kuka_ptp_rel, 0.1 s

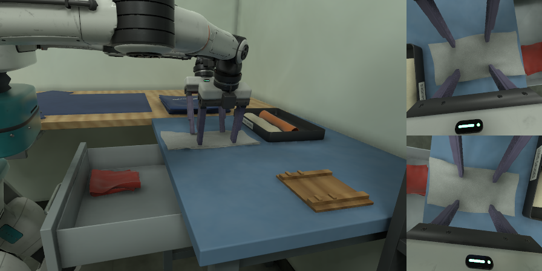R joints 91 22 -98 64 -73 71 -44, 591 -78 842, 3 29 -96, 99 -12 0, 91. L joints 87 8 -90 44 -74 79 -63, 602 17 841, -5 -34 -94, -99 12 0, 88. Torso joints 289. Base. Camera 274 -734 1087, 37 88 -31, 93 -38 3

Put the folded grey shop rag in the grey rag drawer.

R: PTP_REL {A1 -0.08, A2 -0.03, A3 -0.02, A4 -0.01, A5 -0.04, A6 -0.08, A7 0.00}
L: PTP_REL {A1 -0.17, A2 -0.10, A3 -0.02, A4 -0.31, A5 -0.03, A6 -0.09, A7 -0.26}
